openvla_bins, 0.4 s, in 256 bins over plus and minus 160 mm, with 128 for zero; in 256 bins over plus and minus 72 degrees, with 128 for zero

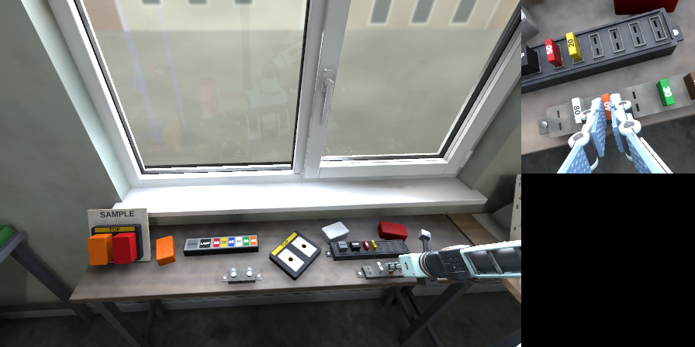R 450 318 784, -3 41 91, 100 -3 4, 8. Base. Camera 777, 0 -80 -60

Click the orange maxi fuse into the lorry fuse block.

129 109 114 128 128 128 1 128 128 128
